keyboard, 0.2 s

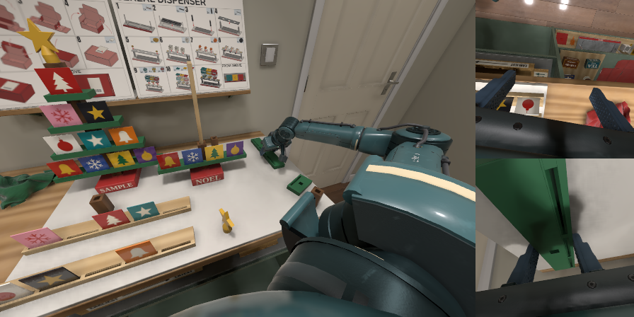R 139 410 616, -19 82 54, -94 0 -33, 50. L -442 295 -79, -17 97 19, -96 -12 -25, 110. Base. Head -44 36. Camera 440, 0 59 81, 100 0 0

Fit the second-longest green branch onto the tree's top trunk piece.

R> a4 r36 s12 k1 q6 x10
